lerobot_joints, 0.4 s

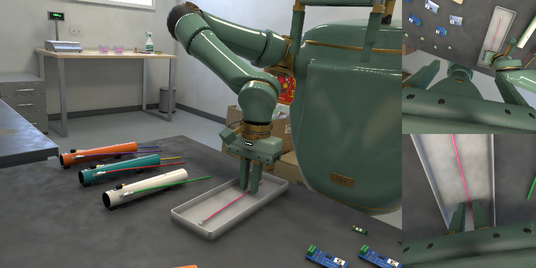R joints -61 147 56 124 111 -73 104, 394 -135 22, -1 1 -100, 4 -100 -1, 16. L joints 137 10 -90 87 -95 121 -142, 412 -7 329, 0 0 -100, 0 -100 0, 110. Torso joints 265. Camera 1000 190 344, -75 -59 -29, -63 77 7
{"right_j1.pos": -61.0, "right_j2.pos": 147.5, "right_j3.pos": 56.4, "right_j4.pos": 124.2, "right_j5.pos": 111.3, "right_j6.pos": -72.8, "right_j7.pos": 104.5, "right_grip.pos": 14, "left_j1.pos": 137.5, "left_j2.pos": 10.0, "left_j3.pos": -89.9, "left_j4.pos": 86.9, "left_j5.pos": -95.5, "left_j6.pos": 121.2, "left_j7.pos": -142.0, "left_grip.pos": 100, "t1.pos": 265.5}

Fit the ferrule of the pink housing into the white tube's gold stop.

{"right_j1.pos": -62.3, "right_j2.pos": 147.3, "right_j3.pos": 56.6, "right_j4.pos": 124.0, "right_j5.pos": 110.1, "right_j6.pos": -72.9, "right_j7.pos": 104.7, "right_grip.pos": 14, "left_j1.pos": 137.2, "left_j2.pos": 10.0, "left_j3.pos": -89.9, "left_j4.pos": 87.0, "left_j5.pos": -95.5, "left_j6.pos": 121.0, "left_j7.pos": -141.8, "left_grip.pos": 100, "t1.pos": 266.8}
